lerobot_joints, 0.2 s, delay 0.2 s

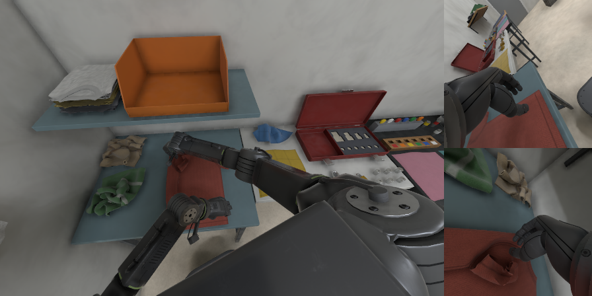R joints 48 7 -60 55 26 -47 14, 633 -22 835, 7 -13 -99, 86 51 0, 13, tips 13 28 104, 17 53 105, 3 53 105, -10 52 102, -24 54 92. L joints 14 13 -59 108 40 -69 -41, 285 -104 848, 8 -7 -99, 18 98 -5, 29, tips 12 -19 104, 18 -60 106, 3 -60 105, -11 -61 102, -23 -62 92. Torso joints 812. Base. Head -26 52. Camera 122 -32 1475, 56 -27 -78, -43 -90 0
{"right_j1.pos": 47.7, "right_j2.pos": 7.4, "right_j3.pos": -60.1, "right_j4.pos": 55.1, "right_j5.pos": 26.4, "right_j6.pos": -47.2, "right_j7.pos": 14.0, "right_grip.pos": 16, "right_thumb_x.pos": 12.8, "right_thumb_y.pos": 27.7, "right_thumb_z.pos": 104.2, "right_index_x.pos": 17.4, "right_index_y.pos": 52.8, "right_index_z.pos": 104.8, "right_middle_x.pos": 3.4, "right_middle_y.pos": 53.1, "right_middle_z.pos": 105.5, "right_ring_x.pos": -10.2, "right_ring_y.pos": 51.6, "right_ring_z.pos": 102.0, "right_little_x.pos": -23.6, "right_little_y.pos": 53.5, "right_little_z.pos": 91.7, "left_j1.pos": 13.5, "left_j2.pos": 12.7, "left_j3.pos": -59.0, "left_j4.pos": 108.0, "left_j5.pos": 39.7, "left_j6.pos": -68.9, "left_j7.pos": -40.9, "left_grip.pos": 36, "left_thumb_x.pos": 12.1, "left_thumb_y.pos": -18.6, "left_thumb_z.pos": 104.4, "left_index_x.pos": 17.9, "left_index_y.pos": -60.3, "left_index_z.pos": 105.6, "left_middle_x.pos": 2.9, "left_middle_y.pos": -60.4, "left_middle_z.pos": 105.4, "left_ring_x.pos": -10.8, "left_ring_y.pos": -61.0, "left_ring_z.pos": 101.9, "left_little_x.pos": -22.9, "left_little_y.pos": -62.4, "left_little_z.pos": 91.9, "t1.pos": 811.7, "forward.pos": 0.0, "left.pos": 0.0, "turn_left.pos": 0.0, "pan.pos": -25.7, "tilt.pos": 51.5}

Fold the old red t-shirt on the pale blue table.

{"right_j1.pos": 41.6, "right_j2.pos": 15.4, "right_j3.pos": -60.2, "right_j4.pos": 62.9, "right_j5.pos": 29.7, "right_j6.pos": -43.2, "right_j7.pos": 8.8, "right_grip.pos": 1, "right_thumb_x.pos": 14.8, "right_thumb_y.pos": 47.8, "right_thumb_z.pos": 96.8, "right_index_x.pos": 17.4, "right_index_y.pos": 42.6, "right_index_z.pos": 101.9, "right_middle_x.pos": 3.4, "right_middle_y.pos": 47.2, "right_middle_z.pos": 103.2, "right_ring_x.pos": -10.2, "right_ring_y.pos": 51.6, "right_ring_z.pos": 102.1, "right_little_x.pos": -23.5, "right_little_y.pos": 53.4, "right_little_z.pos": 91.8, "left_j1.pos": 13.4, "left_j2.pos": 12.7, "left_j3.pos": -59.0, "left_j4.pos": 107.9, "left_j5.pos": 39.6, "left_j6.pos": -68.8, "left_j7.pos": -40.9, "left_grip.pos": 36, "left_thumb_x.pos": 12.2, "left_thumb_y.pos": -18.5, "left_thumb_z.pos": 104.4, "left_index_x.pos": 17.8, "left_index_y.pos": -59.9, "left_index_z.pos": 105.6, "left_middle_x.pos": 3.0, "left_middle_y.pos": -59.9, "left_middle_z.pos": 105.4, "left_ring_x.pos": -10.8, "left_ring_y.pos": -60.5, "left_ring_z.pos": 101.9, "left_little_x.pos": -22.8, "left_little_y.pos": -62.6, "left_little_z.pos": 91.9, "t1.pos": 811.7, "forward.pos": 0.0, "left.pos": 0.0, "turn_left.pos": 0.0, "pan.pos": -25.7, "tilt.pos": 51.5}
